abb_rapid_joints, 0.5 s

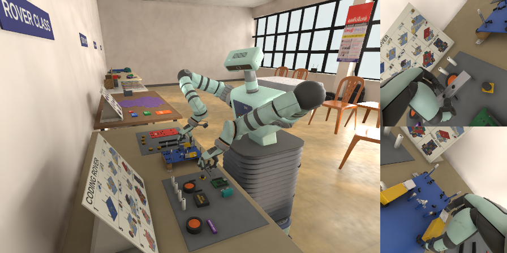R joints 127 45 -111 126 -147 81 -85, 482 -50 71, 2 -4 -100, 100 2 2, 41, tips 13 3 105, 13 75 105, 6 38 52. L joints -34 133 37 129 68 -46 98, 481 261 87, 0 0 -100, -100 8 0, 8, tips 15 -25 90, 15 -53 91, 5 -38 53. Torso joints 136. Base. Camera 793 921 560, -31 -88 -35, -94 34 -1
T_ROB_R: MoveAbsJ [126.6,44.6,-111.2,125.8,-147.1,81.0,-85.1], vmax, fine, tool0;
T_ROB_R: g_MoveTo 40.8;
T_ROB_R: Set_thumb [12.6,3.2,104.6];
T_ROB_R: Set_index [12.8,75.1,105.5];
T_ROB_R: Set_middle [5.6,38.1,52.3];
T_ROB_L: MoveAbsJ [-33.8,132.6,37.1,129.3,68.0,-46.3,97.5], vmax, fine, tool0;
T_ROB_L: g_MoveTo 8.2;
T_ROB_L: Set_thumb [14.9,-24.5,90.1];
T_ROB_L: Set_index [14.8,-53.0,90.9];
T_ROB_L: Set_middle [5.3,-37.7,52.8];
Set_torso [135.9];
Set_base [0.0,0.0,0.0];

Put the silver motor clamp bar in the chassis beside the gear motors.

T_ROB_R: MoveAbsJ [125.8,43.6,-112.1,125.2,-148.7,81.3,-84.4], vmax, fine, tool0;
T_ROB_R: g_MoveTo 25.7;
T_ROB_R: Set_thumb [13.6,25.1,102.6];
T_ROB_R: Set_index [13.8,54.3,104.5];
T_ROB_R: Set_middle [5.6,38.2,52.2];
T_ROB_L: g_MoveTo 0.0;
T_ROB_L: Set_thumb [15.4,-31.4,87.0];
T_ROB_L: Set_index [15.7,-46.6,88.1];
T_ROB_L: Set_middle [5.3,-37.2,53.5];
Set_base [0.0,0.2,0.0];
